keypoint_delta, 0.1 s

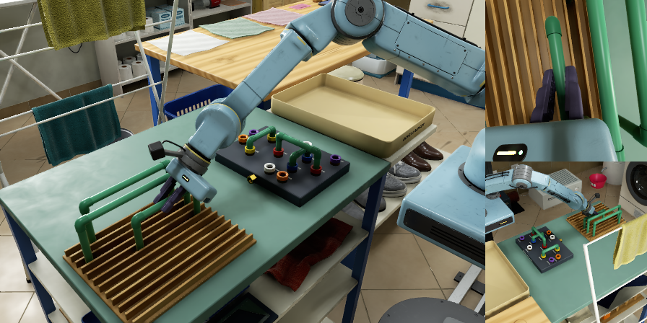R -159 516 652, -61 69 -39, -71 -25 66, 13. Camera 612, 0 54 84, 100 0 0

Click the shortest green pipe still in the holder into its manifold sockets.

R505477505491497509509503491
